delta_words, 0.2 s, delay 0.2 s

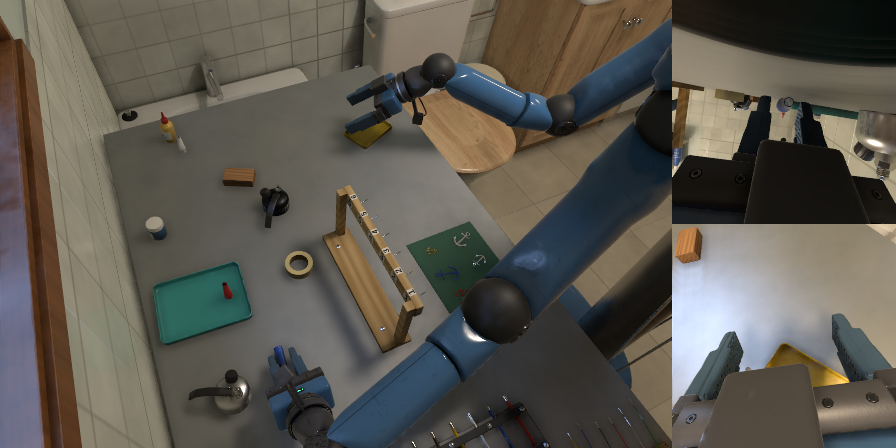R 53 762 894, -82 58 4, 5 0 100, 94. L -78 811 296, -35 50 79, -91 0 -41, 28. Base. Camera 831, 1 81 59, 100 -2 0

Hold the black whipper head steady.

R tipaway 0 L right 0 tipaway 0 close 28 B500500500
